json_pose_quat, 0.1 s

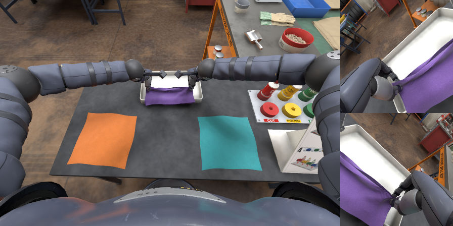R 606 -105 921, -6 0 -100, 99 15 -6, 0, tips 15 35 124, 17 50 125, 7 45 63, -10 43 56, -22 42 51. L 602 105 920, -7 0 -100, -99 9 7, 0, tips 16 -39 123, 16 -54 124, 7 -45 63, -10 -43 56, -22 -41 51. Base. Head 0 60. Camera 117 0 1503, 50 0 -87, 0 -100 0
{"right": {"position": [0.606, -0.105, 0.921], "rotation": [0.023, -0.652, -0.757, 0.022], "gripper": 0.000, "thumb": [0.015, 0.035, 0.124], "index": [0.017, 0.050, 0.125], "middle": [0.007, 0.045, 0.063], "ring": [-0.010, 0.043, 0.056], "little": [-0.022, 0.042, 0.051]}, "left": {"position": [0.602, 0.105, 0.920], "rotation": [0.024, 0.673, -0.739, -0.023], "gripper": 0.000, "thumb": [0.016, -0.039, 0.123], "index": [0.016, -0.054, 0.124], "middle": [0.007, -0.045, 0.063], "ring": [-0.010, -0.043, 0.056], "little": [-0.022, -0.041, 0.051]}, "base": [0.000, 0.000, 0.000], "head": [-0.001, 1.049]}

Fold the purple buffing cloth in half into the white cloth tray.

{"right": {"position": [0.611, -0.105, 0.918], "rotation": [0.026, -0.652, -0.757, 0.025], "thumb": [0.019, 0.063, 0.112], "index": [0.022, 0.024, 0.111]}, "left": {"position": [0.606, 0.105, 0.918], "rotation": [0.027, 0.673, -0.739, -0.027], "thumb": [0.019, -0.064, 0.112], "index": [0.021, -0.030, 0.112], "middle": [0.007, -0.044, 0.063], "ring": [-0.011, -0.042, 0.056], "little": [-0.021, -0.040, 0.052]}, "head": [-0.001, 1.047]}
